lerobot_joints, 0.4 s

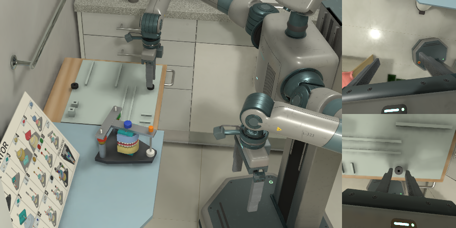R joints 95 61 -99 128 -91 85 -92, 472 -300 28, 0 0 -100, -36 -93 0, 41. L joints 17 114 2 123 120 -94 30, 355 486 254, 0 0 -100, 0 -100 0, 128. Torso joints 604. Base. Camera 757 1380 1319, -16 -74 -65, -98 19 3
{"right_j1.pos": 95.2, "right_j2.pos": 60.5, "right_j3.pos": -98.6, "right_j4.pos": 127.6, "right_j5.pos": -90.5, "right_j6.pos": 85.1, "right_j7.pos": -91.8, "right_grip.pos": 32, "left_j1.pos": 17.5, "left_j2.pos": 114.1, "left_j3.pos": 1.5, "left_j4.pos": 122.7, "left_j5.pos": 120.3, "left_j6.pos": -93.5, "left_j7.pos": 30.2, "left_grip.pos": 100, "t1.pos": 604.0, "forward.pos": 0.0, "left.pos": 0.0, "turn_left.pos": 0.0}

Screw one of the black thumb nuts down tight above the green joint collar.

{"right_j1.pos": 93.6, "right_j2.pos": 60.3, "right_j3.pos": -99.2, "right_j4.pos": 127.4, "right_j5.pos": -92.3, "right_j6.pos": 84.0, "right_j7.pos": -91.2, "right_grip.pos": 32, "left_j1.pos": 17.4, "left_j2.pos": 114.1, "left_j3.pos": 1.6, "left_j4.pos": 122.7, "left_j5.pos": 120.3, "left_j6.pos": -93.5, "left_j7.pos": 30.2, "left_grip.pos": 100, "t1.pos": 604.0, "forward.pos": 0.1, "left.pos": -0.1, "turn_left.pos": 0.0}
